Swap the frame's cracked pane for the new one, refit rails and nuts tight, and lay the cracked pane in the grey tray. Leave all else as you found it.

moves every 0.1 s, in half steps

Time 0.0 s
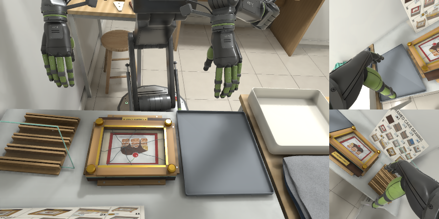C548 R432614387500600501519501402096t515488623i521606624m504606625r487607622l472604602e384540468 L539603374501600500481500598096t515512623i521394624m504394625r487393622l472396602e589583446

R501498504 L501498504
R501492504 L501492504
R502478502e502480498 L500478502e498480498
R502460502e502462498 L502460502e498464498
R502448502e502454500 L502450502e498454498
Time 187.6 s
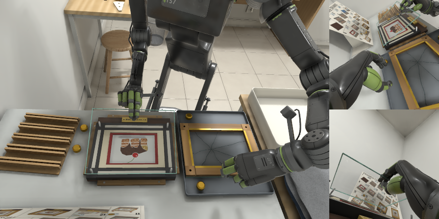C548 R483636364504503400495400496000t515542623i524552626m506553625r490543556l478542551e480636483 L557638321498598520599499513046t515484625i524423626m506423625r490460566l479461559e618596376

R498508502
R498508502
R498510502
R498512502
R498510502
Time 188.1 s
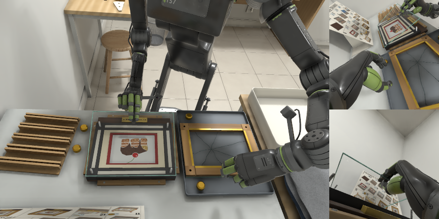C548 R483639363504503400495400496000t515542623i524552626m506553625r490543556l478542551e480637482 L557638321498598520599499513046t515484625i524423626m506423625r490460566l479461559e618596376

R498508502
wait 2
R500498502
hold
R500498502500500500500
R499502504508500500500
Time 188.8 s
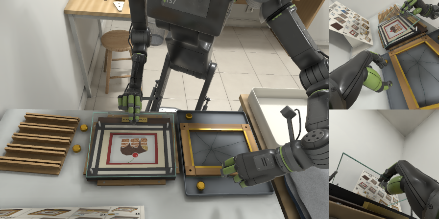C548 R483640363504504400495400496000t515542623i524552626m506553625r490543556l478542551e480637481 L557638321498598520599499513046t515484625i524423626m506423625r490460566l479461559e618596376

R499508506516500501500
R500512508521500502500
R500512508523500502500
R500512508522500500500
R500512508518500500500
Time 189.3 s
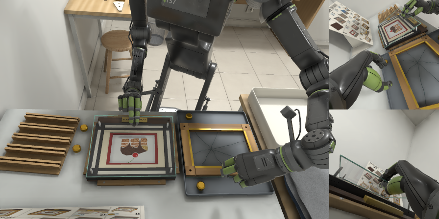C548 R483645365504524403496403476000t515541624i524551625m506552624r490543556l478542551e480636488 L557638321498598520599499513046t515484625i524423626m506423625r490460566l479461559e618596376

R500510508515500501500
R500508508510500500500
R499508506508500500500
R499506506t512552460i491470481m497474480
R499506504504500499500
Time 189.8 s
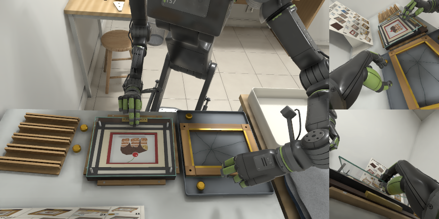C548 R483647365504530405497405470000t515540624i524551625m506552624r490543556l478542551e479635490 L557638321498598520599499513046t515484625i524423626m506423625r490460566l479461559e618596376

R499506504504500499500
R499506504506500501500
R499506504
R499506504
R499506504506500499500
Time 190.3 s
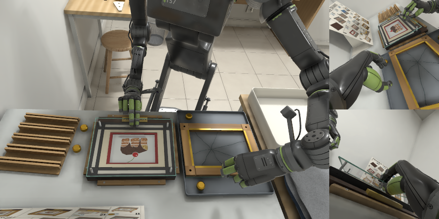C548 R483648366504531405497405469000t515540624i524551625m506552624r490543556l478542551e479635490 L557638321498598520599499513046t515484625i524423626m506423625r490460566l479461559e618596376

hold
hold
R499502504506500501500t508543474i493477487m498479486
R499502506509500502500t502516494i498492497m499492496
R500500508509498504500t500499500i500501500m500501500
R500498508507496505500t500497499i500503500m500503500
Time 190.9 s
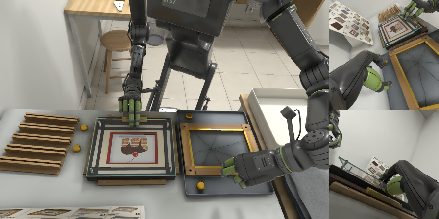C548 R483649366504534406499406465001t515537624i524553626m506553624r490543556l478542551e479635491 L557638320498598520599499513046t515484625i524423626m506423625r490460566l479461559e618596376

R500496510505496505500t500496499i500505500m500505500
R498496511507498505500t500492499i500509499m500510500r500498503l501499504
R498496511509498502500t500492500i499508499m500507500r500499503l500499503
R500498510511498502500t500494501i500505500m500503501r500498506l501498505
R500500512515500501500t500495502r500499503l500499503
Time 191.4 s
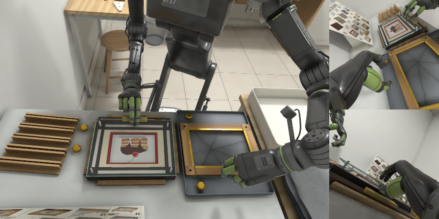C548 R483649368505542409503409458013t515534623i524562625m506562625r490541561l478540555e475635494 L557638321498598520599499513046t515484625i524423626m506423625r490460566l479461559e618596376

R498500513515500501500
R498500511513500502500t499494502i500499500r500500502l500500502
R500502508510500500500t499493502
R500502508510500500500r500500502l501500502
R500504508508500500500t499492502r500500502l501500502
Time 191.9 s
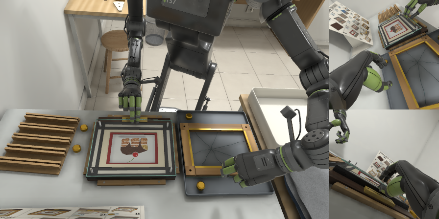C548 R483649370505551414503414449012t515535624i524561625m506561625r490541563l478539558e474634498 L557638321498598520599499513046t515484625i524423626m506423625r490460566l479461559e618596376

R499504506506500501500r500500502
R499506506506500501500t499491502
R497508507506500499500t499490502r500499501
R497508507506500499500t499489502r500499501
R498506509508500500500t499488502
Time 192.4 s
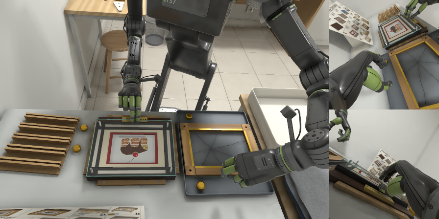C548 R483649372505556417503417444010t515536624i524561625m506561625r490540566l479539559e473633499 L557638321498598520599499513046t515484625i524423626m506423625r490460566l479461559e618596376

R498504513511500502500t499487502
R500496518515500501500t499486502
R500484522516500501500t500494501
R498478523518500500500t500497501
R498476519516500501500t500502500
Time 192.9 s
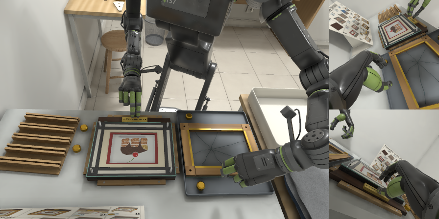C548 R482647377504568426504426432020t515526626i524561625m506561625r490540566l479539559e469632503 L557638321498598520599499513046t515484625i524423626m506423625r490460566l479461559e618596376

R500482510t500505499
Rt500505499
hold
R498498502t500502500
hold
Re487500498
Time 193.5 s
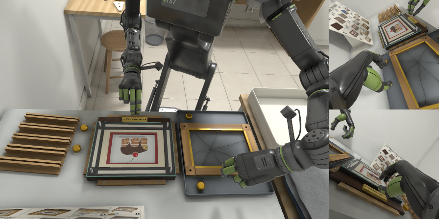C548 R483646377504569428504428431014t515532625i524561625m506561625r490540566l479539559e468631504 L557638321498598520599499513046t515484625i524423626m506423625r490460566l479461559e618596376

R498500500e477500496
Re475500495
Re475498495
R498498502e473498495
Re468498494
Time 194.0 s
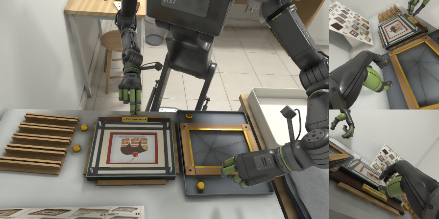C548 R482646377504569428504428431014t515532625i524561625m506561625r490540566l479539559e461631503 L557638321498598520599499513046t515484625i524423626m506423625r490460566l479461559e618596376

Re466496490
Re463494489
Re459494488
Re452492483
R498498500e447490478
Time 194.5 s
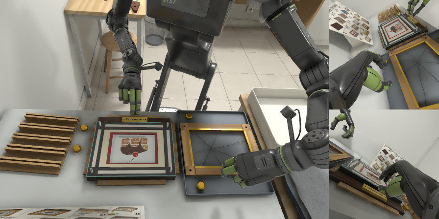C548 R483646377504569428504428431014t515532625i524561625m506561625r490540566l479539559e450629500 L557638321498598520599499513046t515484625i524423626m506423625r490460566l479461559e618596376

Re444488474
Re441484471
R498498502e438480465
Re439478461
R496498503e441476457
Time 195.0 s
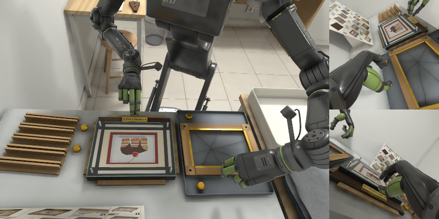C548 R483646377504569428504428431014t515532625i524561625m506561625r490540566l479539559e434625491 L557638321498598520599499513046t515484625i524423626m506423625r490460566l479461559e618596376

R496498503500502500500e444474454
Re450474451
Re453472450
R498498500e457472449
Re463470446
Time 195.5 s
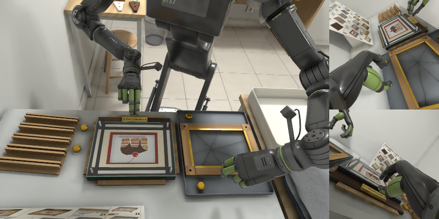C548 R482646377504569428504428431014t515532625i524561625m506561625r490540566l479539559e421617478 L557638321498598520599499513046t515484625i524423626m506423625r490460566l479461559e618596376

Re467468445
Re471468445
R504494501504500501500t500493500i500507500m500507500e479472445 L498498502500496500500
R530480496519502502500t500484500i500516500m500516500e497490444 L497498507498480498500
R559464490533500502500e519506431 L496500511495464495500
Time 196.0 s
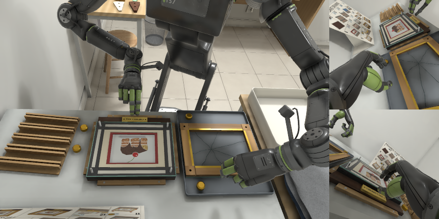C548 R485644377503573432504432427028t515525625i524569625m506569625r490540566l479539559e415611463 L556638321498598520598498519046t515484625i524423626m506423625r490460566l479461559e620596377

R582462490541500502500e541516410 L497502515495450493500e545484532
R590468490545500501500e563518394 L495500517495440493500
R594482490545498501500e581520392 L491500518493432493500
R595494487543498502500e594518400 L487500519493428493500
R599502487541500502500e605508402 L488500521493426493500
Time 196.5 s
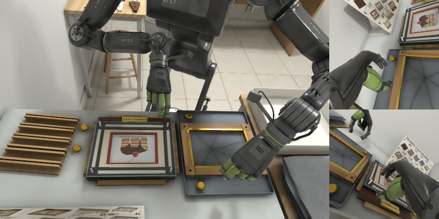C548 R509639374502594466505466406046t515516625i524577625m506577625r490540566l479539559e433616436 L555639324496599512571495570046t515484625i524423626m506423625r490460566l479461559e631592386

R604504488539500502500e610496409 L488502521493426493500
R602506488537500501500e610494427 L489504518493428493500
R600508489533500500500e602482437 L491502516492432491500
R586512493522500500500e584476449 L492502512493442493500
R575514497514500499500e573484469 L492502510495452495500
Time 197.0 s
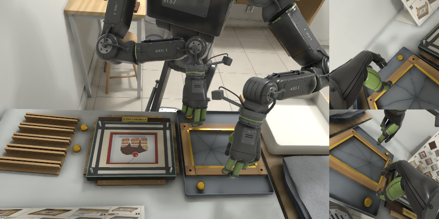C548 R536642372500600497506497400046t515516625i524577625m506577625r490540566l479539559e461612417 L552641328498600502515498599046t515484625i524423626m506423625r490460566l479461559e625601387

R564522502e563498490 L494506509497466494500
R556528503 L495508507497478496500
R546532505 L499520504
R534528506e535516513 L501530504
R517516503e521512512 L500532502
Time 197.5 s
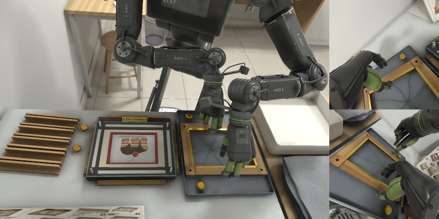C548 R551650372500600500506500400046t515516625i524577625m506577625r490540566l479539559e474614417 L552646329500600500497500600046t515484625i524423626m506423625r490460566l479461559e620608388

R503504504500500500500 L498528502
L496516503
hold
hold
L500496502
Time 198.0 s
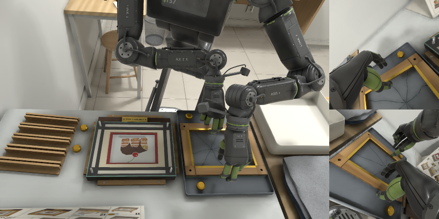C548 R551651372500600500506500400046t515516625i524577625m506577625r490540566l479539559e475614418 L552650329500600500497500600046t515484625i524423626m506423625r490460566l479461559e619609389

hold
hold
R500502500 L500504502500498500500
R500510500 L501516504
R500514500 L501522504
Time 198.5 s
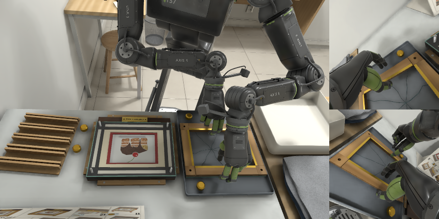C548 R551652372500600500506500400046t515516625i524577625m506577625r490540566l479539559e475615418 L552652329500600500496500600046t515484625i524423626m506423625r490460566l479461559e619609390

R498518502 L500520502
R498516502 L500516502
R498512502 L498512502
R498506502 L498506502
R498502502
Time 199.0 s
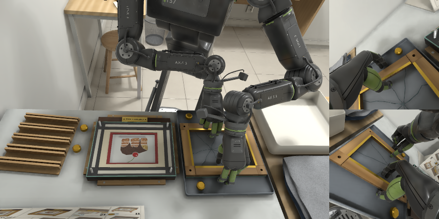C548 R551655372500600500506500400046t515516625i524577625m506577625r490540566l479539559e475616419 L552656329500600500496500600046t515484625i524423626m506423625r490460566l479461559e619610391

hold
R498502502500502500500t500509500i500493500m500493500 Lt500493500i500507500m500507500
Rt500514500i500488500m500488500 Lt500488500i500512500m500512500
Ri500488500m500488500 Lt500488500i500512500m500512500
Rt501504499i499499500m500500499 Lt500495500i500506500m500505500
Rt502514496i499498499m500499498r500501498l500500498 Li500503499m500502499
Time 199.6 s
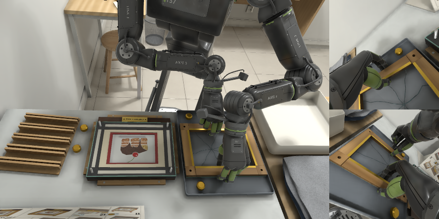C548 R551655372501600499505499400028t515524625i524567625m506567625r490540566l479539559e475616419 L552656329500600500496500600027t515475625i524433626m506433626r490460566l479461559e619610391

Rt503527490i498493497m500492496r500500497 Lt501486496i499508497m500507497r500500499l500500499
Rt504532487i498487496m499488495r500500497l501500497 Lt502473490i498515495m499514494r500500497l500500497
Rt503530488r500500497 Lt504466486i497520493m499518492l501500497
Rt503532487i499484495m499484494r500500497l501501498 Lt503468487r500500497
R496498501r500500497l500500498 L499496506m499518492r500500497l501499498
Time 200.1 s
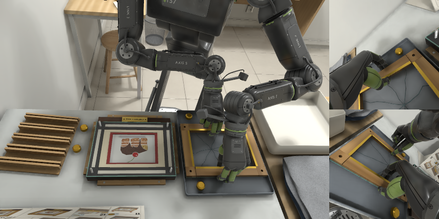C548 R552656372501600499505499400024t515529624i523568625m506568624r490540562l479539556e475616419 L552656329500600500496500600024t515471624i524433626m507433625r490460563l479461556e619610391

Rr500500497l500500498 L499494506l500499498
R498494500l500500498 L499492504r500500497l500500498
R498488500m500485495r500501497l500501498 L499488504t503470488l500500498
R500482498 L499482504t503471488i497519494m499517493r500499497l500499498
R500474498 L497474505
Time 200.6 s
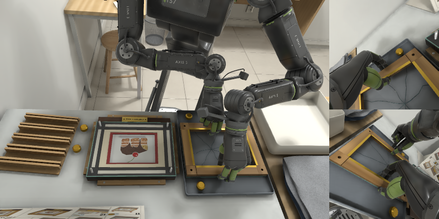C548 R551654372500600500505500400024t515528624i524567624m506567624r490541557l479540552e475615419 L552654329500600500496500600024t515472624i524433626m506433625r491460558l479460553e619610391

R500468500r499501499l500501499 L497468505t503472489l500499498
R500464500 L499466504r499499499
R500468500 L499470504r499499499
R498474500t504533486r500502499 L497476505500500498500
R498484500 L497484505
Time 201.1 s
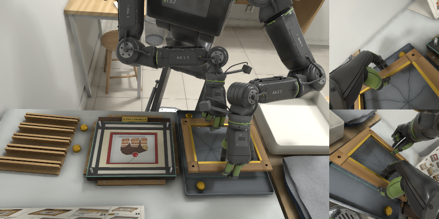C548 R551647372500600500505500400024t515528624i524567624m507567624r490542556l478541552e476614417 L552647329500600500496500600024t515472624i524433626m506433625r490458557l478459551e620608389

R500490500 L497492505500500500500i498518494m500516493r500499499
hold
hold
hold
R487484498 L487484505
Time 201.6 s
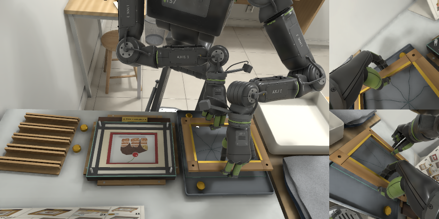C548 R551647372500600500505500400024t515528624i524567624m507567624r490543556l478541551e476614417 L552647329500600500496500600024t515472624i524433626m507433625r490457556l478459551e619608389

R475472499e479488488 L474474503t502473490
R465470497e468480480 L462472503
R458474496e459474478 L458476502
R452480495e452480485 L449484502
R444488497e445480488 L443490501
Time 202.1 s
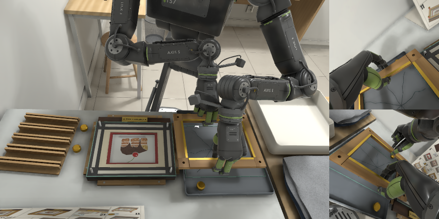C548 R542641371500600500505500400024t515528624i524567624m507567624r490543556l478541551e466610413 L543642328500600500496500600024t515472624i524433626m507433625r490457556l478459551e610611384

R434494495e433474491 L433494501
R425494494e427480502 L425496501
R417492494e423488515 L414496501
R411492493e421490524 L410496499
R409494491e420486528 L406496498
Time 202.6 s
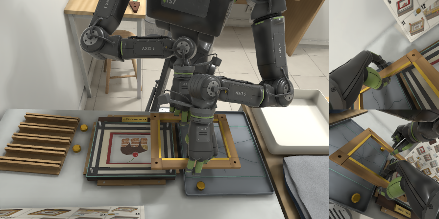C548 R521641370500600500505500400024t515528624i524567624m507567624r490543556l478541551e446605416 L523641327501600500496500600024t515472624i524433626m507433625r490457556l478459551e590616378

R409494491e424494539 L406496500
R407492492 L406496500
R409494493 L408496500
R415494492 L413496501
R423494493 L419496502
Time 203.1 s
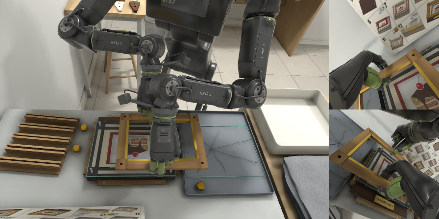C548 R499641368500600501505501400024t515528624i524566624m507567624r490543556l478541551e427603427 L500641326501600500495500600024t515472624i524433626m507433625r490457556l478459551e567614375

R431492493 L429496502
R440492494 L439498502
R450494494 L449500502
R458498496i498486496m499485493l500500499 L456502503
R466500494e477486517 L464502503
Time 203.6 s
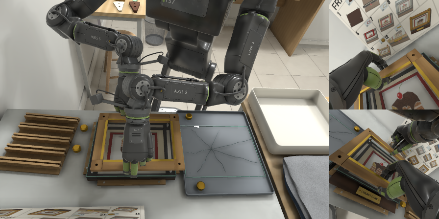C548 R481642367500600501505501400024t515527624i524566624m507567624r490543556l478542551e417599436 L483642325501600500495500600024t515472624i524433626m507433625r490457556l478459551e553611375

R475500495 L472502503
R487496496
L495496505
R502494498
hold
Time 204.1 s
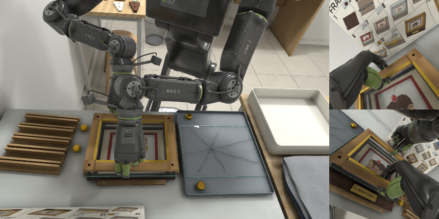C548 R478642367500600501505501400024t515527624i524566625m507566624r490543556l478541551e414598438 L479642324501600500495500600024t515472624i524433626m507433625r490457556l478459551e549610375

hold
R502496498498500498500 L501500506
R502498498
R502500498498500498500 L499502506502502498500
R502500500 L499502506
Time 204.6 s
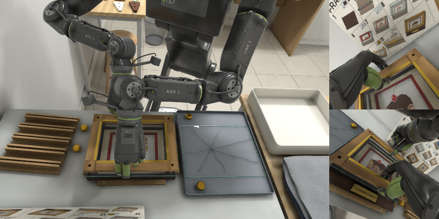C548 R478643367501600500505500400024t515527624i524566625m507566624r490543556l478541551e414598438 L479643325502600500496500600024t515472624i524433626m507433625r490457556l478459551e549610375

R502500500498502498500 L499502506
R504500497 L499502506
R504500497 L499502506
R502500498 L499502506500502500500
R502500498 L499504506
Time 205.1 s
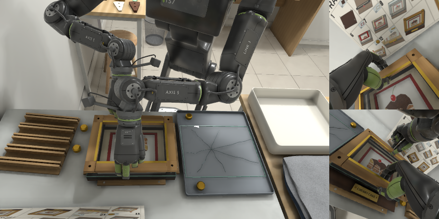C548 R478645367502600500505500400024t515527624i524566625m507566624r490543556l478541551e414599439 L479644325502600500496500600024t515472624i524433626m507433625r490457556l478459551e549610376

R502500498 L499504506
R504502497 L501506506
R504504497 L501506506
R502504498 L501506506e499496496
R502504498 L499506506
